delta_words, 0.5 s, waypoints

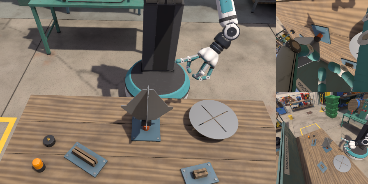R 258 750 792, -62 70 -36, 50 0 -87, 26, tips 0 -21 133, 112 -36 130, 12 17 133, -12 17 133, -112 -36 130. Base. Camera 976, 1 74 67, 100 -1 0

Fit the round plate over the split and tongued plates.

R right 62 down 57 away 32 tipaway 14 ccw 29 tipleft 23 open 1t500500500i502500498m500500500r499500500l498500498 B500500500
